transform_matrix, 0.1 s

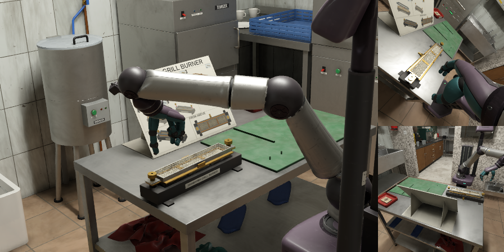R 425 321 199, 1 0 -100, 25 -97 0, 62, tips 15 8 124, 24 85 125, 6 85 126, -10 40 66, -22 39 60. Base. Camera -673 1021 751, 76 -54 -36, -59 -80 -5
matrix: 0.969 0.246 0.009 0.425 0.246 -0.969 0.001 0.321 0.009 0.001 -1.000 0.199; gripper: 0.062; thumb: 0.015 0.008 0.124; index: 0.024 0.085 0.125; middle: 0.006 0.085 0.126; ring: -0.010 0.040 0.066; little: -0.022 0.039 0.060
base: 0.000 0.000 0.000

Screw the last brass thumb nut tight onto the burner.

matrix: 0.978 0.208 -0.001 0.417 0.208 -0.978 -0.004 0.320 -0.001 0.003 -1.000 0.202; thumb: 0.015 0.009 0.124; index: 0.024 0.086 0.125; middle: 0.006 0.085 0.125; little: -0.021 0.039 0.059
